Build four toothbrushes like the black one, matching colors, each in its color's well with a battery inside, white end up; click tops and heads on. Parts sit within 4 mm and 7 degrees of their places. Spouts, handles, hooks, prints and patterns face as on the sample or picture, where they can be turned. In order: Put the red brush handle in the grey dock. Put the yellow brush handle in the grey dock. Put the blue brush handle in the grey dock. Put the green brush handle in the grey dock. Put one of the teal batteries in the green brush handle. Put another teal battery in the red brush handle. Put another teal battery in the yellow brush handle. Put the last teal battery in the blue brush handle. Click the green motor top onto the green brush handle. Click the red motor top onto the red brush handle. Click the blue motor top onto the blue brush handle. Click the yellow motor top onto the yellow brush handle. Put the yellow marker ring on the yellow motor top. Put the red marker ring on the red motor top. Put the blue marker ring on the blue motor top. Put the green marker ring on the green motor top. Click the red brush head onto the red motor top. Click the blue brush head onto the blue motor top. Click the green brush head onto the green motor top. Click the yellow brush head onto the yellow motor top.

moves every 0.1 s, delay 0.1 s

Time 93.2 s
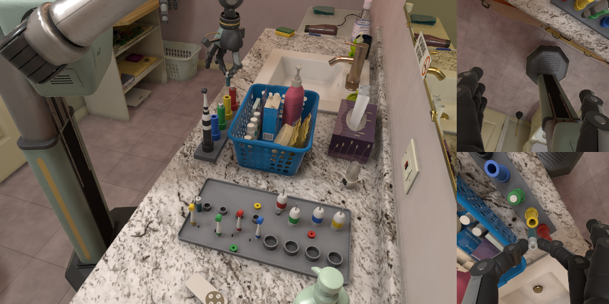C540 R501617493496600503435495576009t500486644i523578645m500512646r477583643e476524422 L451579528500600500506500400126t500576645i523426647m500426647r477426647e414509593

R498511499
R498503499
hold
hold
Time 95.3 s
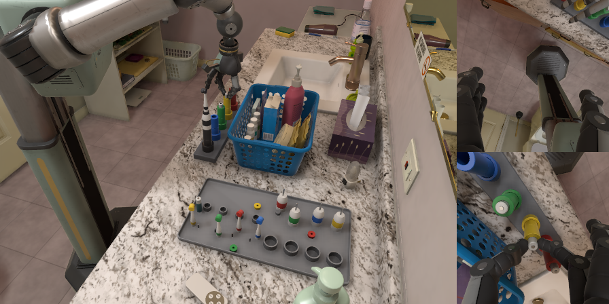C540 R500634493496600505435494575010t500486644i523578645m500513646r477583644e481534422 L451579528500600500506500400126t500576645i523426647m500426647r477426647e414509593

Rt500499500
Rt500499500m500501500
R499498498t500499500i500502499m500501500
Rt500495500i500506497m500505500r500504497
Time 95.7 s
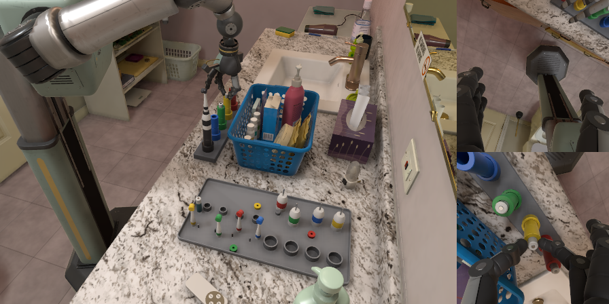C540 R500634493496600505435494575013t500484645i523578645m500515646r477584643e481534422 L451579528500600500506500400126t500576645i523426647m500426647r477426647e414509593

Rt500495500i500514492r500511493
R499499499i500516491r500511493
R499497499i500515490m500502500r500511492
R498491499i500511492r500507494
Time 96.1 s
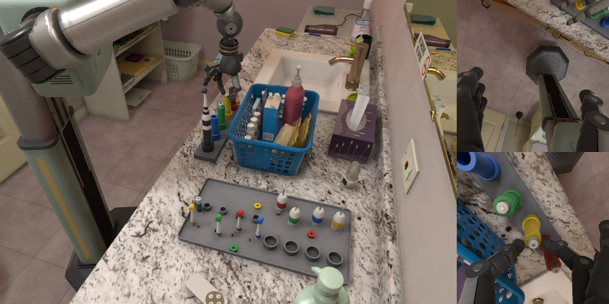C540 R500634492496600505435494575022t500479645i523593637m500519646r477594636e481534421 L451579528500600500506500400126t500576645i523426647m500426647r477426647e414509593

R496484497i500505496r500507494
R488478493r500507494
R477477487500501501500i500504497r500507494
R463484479499501502500r500504496
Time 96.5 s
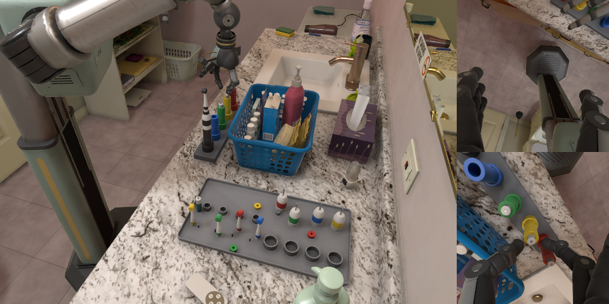C540 R497627491497600505435494576023t500479645i523600632m500520646r477600632e480530419 L451579528500600500506500400126t500576645i523426647m500426647r477426647e414509593

R452493473499502502500
R448498468499502502500i500502498
R448499464498502502500e495495470
R455499457498502502500
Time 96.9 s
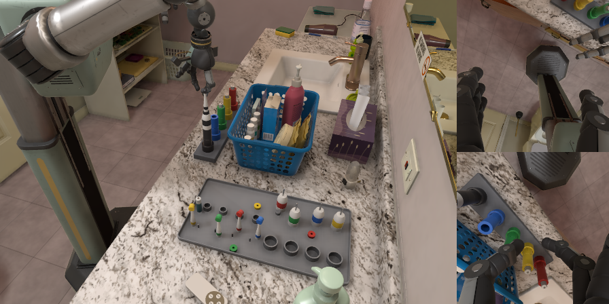C540 R477624479494600504437493577023t500479645i523601631m500520646r477602629e478528406 L451579528500600500506500400126t500576645i523426647m500426647r477426647e414509593

R464499449499502502500i500503497
R479499442499503503500
R491499437498503503500
R502500436498503503500e475505442
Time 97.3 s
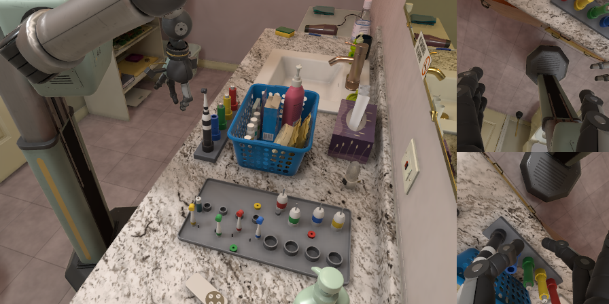C540 R465624456492600503440493580023t500479645i523600631m500520646r477603629e474527387 L451579528500600500506500400126t500576645i523426647m500426647r477426647e414509594

R509500438498503503500
R514499439498503502500e466502451
R517499439498502502500e465502458
R520499440498502502500e469507464
